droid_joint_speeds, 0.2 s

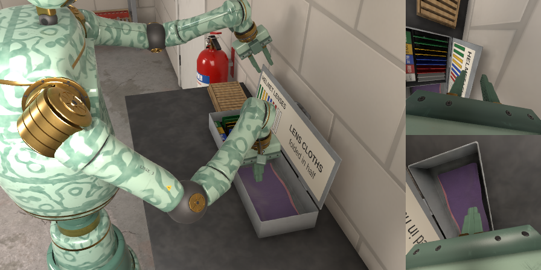R joints 47 12 -42 85 83 -135 2, 510 -115 103, 10 0 -100, -100 2 -10, 0. L joints 67 27 -44 82 77 -111 -21, 640 222 266, 50 -1 -87, 87 -1 50, 34. Torso joints 415. Base. Camera 154 -893 861, 20 78 -59, 97 -24 0

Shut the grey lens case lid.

[0.08, -0.06, -0.05, 0.07, 0.06, -0.12, 0.19, 0.67, -0.01, 0.00, 0.00, -0.02, -0.02, 0.04, -0.03, 0.69, 0.000, 0.000, 0.000, 0.00]
